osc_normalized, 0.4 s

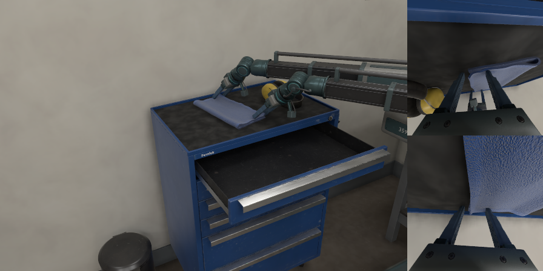R 511 -892 977, 20 -67 -72, 98 19 9, 50. L 466 -609 977, 20 -67 -72, 98 19 9, 51. Camera 1172 467 1568, -34 -82 -47, -91 41 -6

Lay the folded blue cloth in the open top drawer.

[-0.002, 0.001, 0.002, -0.006, 0.010, 0.012, 0.75, -0.001, -0.003, -0.006, 0.010, 0.008, 0.006, 0.73]
